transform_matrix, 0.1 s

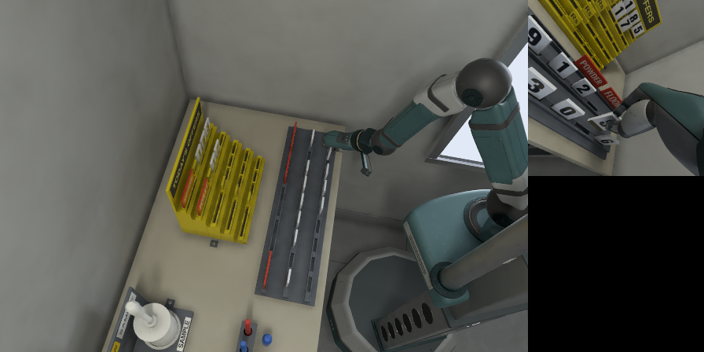R 446 289 84, 32 -8 -94, 54 83 12, 0, tips 15 40 124, 17 56 125, 6 44 67. Base. Camera -200 691 1245, 45 -13 -88, -22 -98 3
matrix: -0.776 0.541 0.324 0.446 0.548 0.833 -0.079 0.289 -0.312 0.117 -0.943 0.084; gripper: 0.000; thumb: 0.015 0.040 0.124; index: 0.017 0.056 0.125; middle: 0.006 0.044 0.067
base: 0.000 0.000 0.000

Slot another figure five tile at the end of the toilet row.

matrix: -0.783 0.519 0.344 0.452 0.543 0.839 -0.030 0.323 -0.304 0.163 -0.939 0.123; thumb: 0.016 0.050 0.121; index: 0.018 0.046 0.122; middle: 0.006 0.044 0.065
